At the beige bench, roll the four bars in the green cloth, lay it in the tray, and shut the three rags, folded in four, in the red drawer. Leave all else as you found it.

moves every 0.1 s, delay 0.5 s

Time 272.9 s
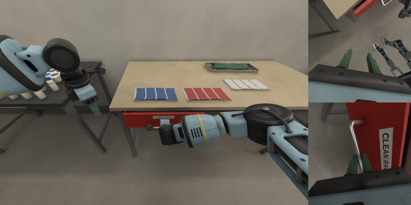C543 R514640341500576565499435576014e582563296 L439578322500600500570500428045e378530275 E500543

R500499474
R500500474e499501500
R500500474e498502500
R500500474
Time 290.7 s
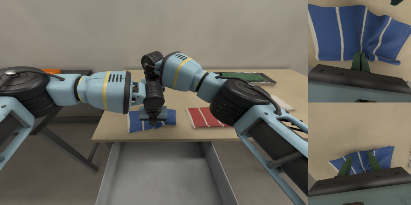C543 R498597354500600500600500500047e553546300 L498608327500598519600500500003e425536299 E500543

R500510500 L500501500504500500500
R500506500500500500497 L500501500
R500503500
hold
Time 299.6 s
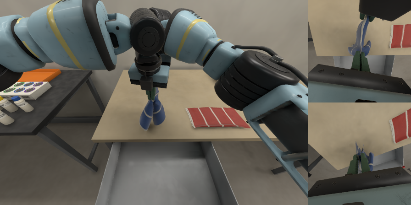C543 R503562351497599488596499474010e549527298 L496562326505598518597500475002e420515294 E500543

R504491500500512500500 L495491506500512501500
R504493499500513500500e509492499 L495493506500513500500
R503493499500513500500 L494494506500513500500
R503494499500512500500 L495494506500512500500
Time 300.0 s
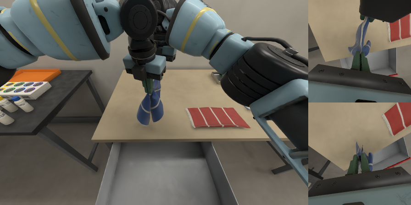C543 R505556351495599489589499455010e551524298 L494555328508598516590499456002e418514293 E500543

R503495499500512500500 L495495506500512500500e497500499
R503497499500512500500 L495497506500513500500e496501499
R502499498500513501500 L494499507500513500500e497502500
R501500498500513501500 L494500507500512500500
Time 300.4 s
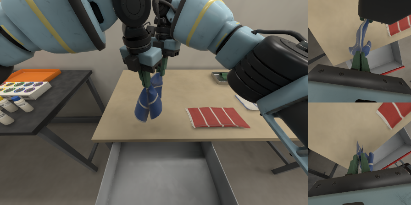C543 R507552351493599490579499439010e554521297 L491551331511598514579500439002e417514293 E500543

R501500498499513500500 L494500507500512500500
R500500498499512500500 L494500507500513500500
R499500498500512500500 L494500508500513500500
R499500498500513500500 L494500508500512500500
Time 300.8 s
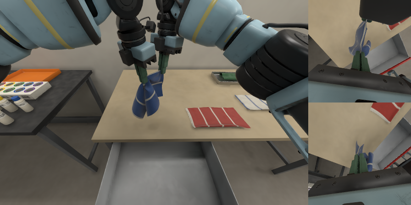C543 R508550350491599492566500425003e558520297 L489549334513598512566500425002e416515293 E500543

R499500497500513500500 L494500507500512500500
R498500497500512500500 L494500507500513500500
R498500497500512500500 L494500508500513500500
R497500497500512500500 L494500508501512500500
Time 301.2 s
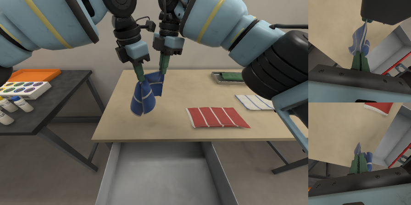C543 R508550349489599493550500413003e561520297 L486549337515598509550500413002e415517293 E500543

R497500497500513500500 L494500508501512500500
R496500497500513500500 L494500508500513501500
R496500497499512500500 L495500508500513501500
R496500498499511500500 L495500507500511500500e502499500
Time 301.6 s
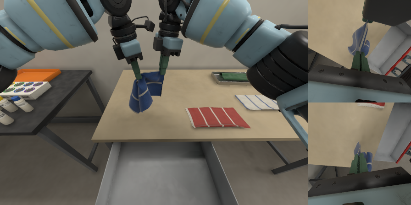C543 R507550348488599496532500405003e564521298 L484549340517598505532499405002e415519294 E500543

R496500498500509500500 L496500505500509500500
R498500498500506500500 L497499504500506500500
R499500499500503500500 L499500502500504500500
L499500501
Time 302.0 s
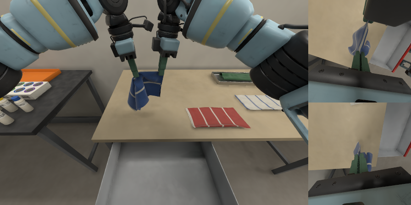C543 R506550347488599498513500401003e565520297 L481549344517598502513500401002e417520295 E500543

hold
hold
R500500500500501500500
hold
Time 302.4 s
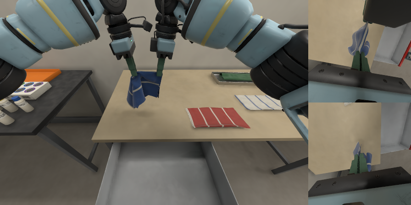C543 R505550346488599499501499400003e565520297 L479550346518598500501500400002e417520295 E500543

hold
hold
B500502500
B500507500
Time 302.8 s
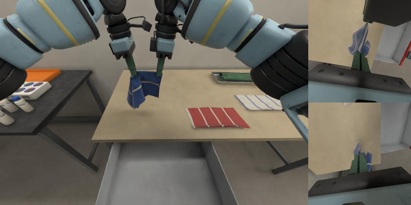C543 R504550346488599499501499400003e565520297 L479550346518598500500500400002e417520295 E500543

B500515500
B500523500
B501528501
B501529501
B500527500
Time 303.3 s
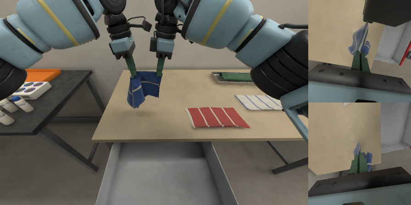C543 R504550346488599500500499400003e564520297 L479550346518598500501500400002e416520295 E500543

R502500500 L502500500 B500522500
B500514500
B500506500
hold
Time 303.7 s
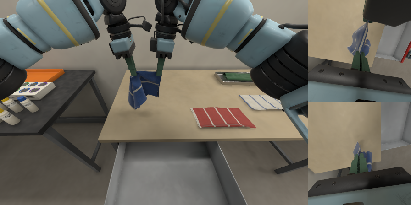C543 R504550346488599500500500400003e563520298 L479550346518598500501500400002e416520295 E500543

hold
hold
hold
hold
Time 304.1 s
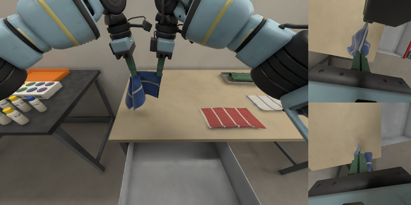C543 R505550346488599500500499400003e566520297 L479550346518598500501500400002e418520295 E500543

hold
hold
hold
hold
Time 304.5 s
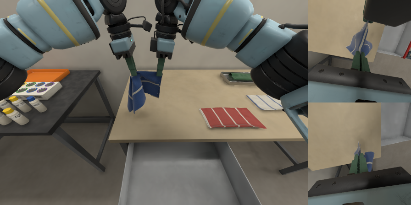C543 R505550346488599500500499400003e565520297 L479550346518598500501500400002e417520295 E500543

hold
hold
hold
hold
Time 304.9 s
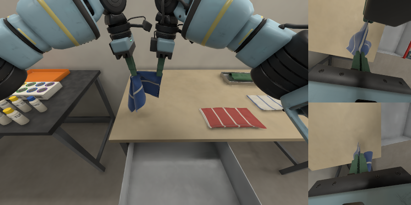C543 R505550346488599499500499400003e565520297 L479550346518598500501500400002e417520295 E500543

hold
hold
hold
hold
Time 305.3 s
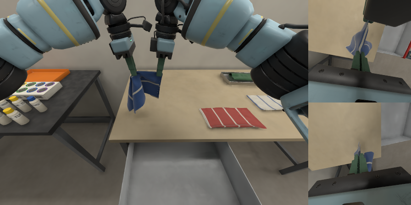C543 R505550346488599499500499400003e565520297 L479550346518598500501500400002e417520295 E500543

hold
hold
hold
hold
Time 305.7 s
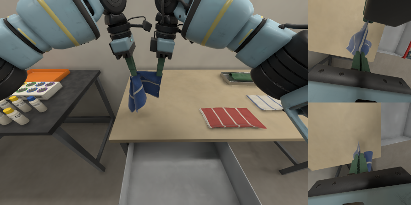C543 R505550346488599499500499400003e565520297 L479550346518598500501500400002e417520295 E500543

hold
hold
hold
hold
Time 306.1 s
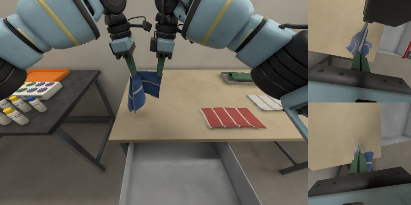C543 R505550346488599499500499400003e565520297 L479550346518598500501500400002e417520295 E500543

hold
hold
hold
hold
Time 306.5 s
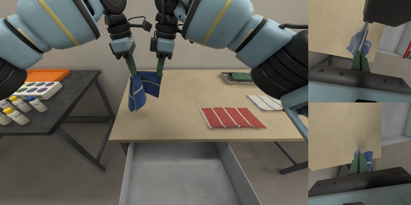C543 R505550346488599499500499400003e565520297 L479550346518598500501500400002e417520295 E500543

hold
hold
hold
hold
